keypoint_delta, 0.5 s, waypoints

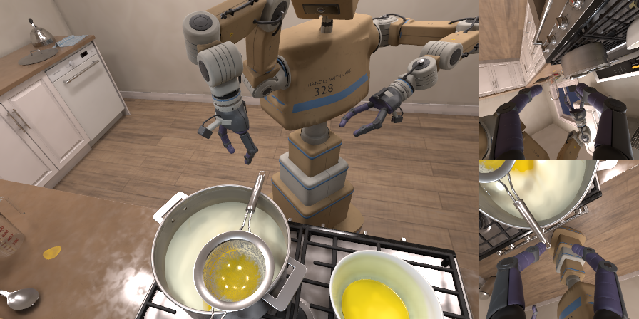R -60 444 487, 2 100 4, -69 -2 73, 42, tips 0 -29 146, 0 29 147. L 255 503 616, -84 44 -32, 23 -25 -94, 56, tips 0 36 146, 0 -36 146. Camera 1631, -9 69 72, 99 13 0

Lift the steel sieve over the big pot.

R527495461521498524482500482t500500500i500500500 L477516500530457453480431446t500500500i500500500
